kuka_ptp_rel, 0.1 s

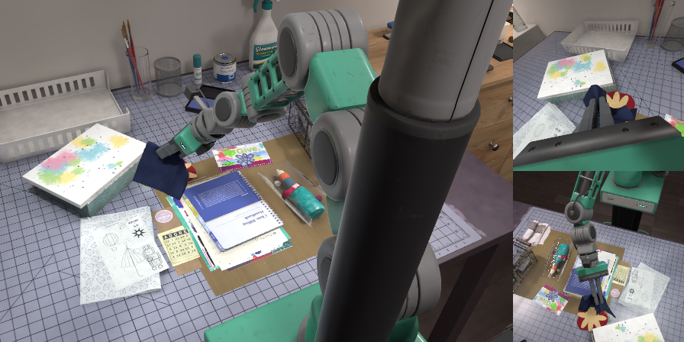R joints 10 31 27 84 -31 2 147, 700 63 872, 59 42 -69, 57 -82 0, 8. Torso joints 536. Camera -202 325 1624, 65 -37 -66, -46 -89 4

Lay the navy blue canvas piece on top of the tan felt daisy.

PTP_REL {A1 0.85, A2 2.55, A3 -0.57, A4 -2.50, A5 -0.52, A6 0.82, A7 -0.26}
GRIP(5.4)
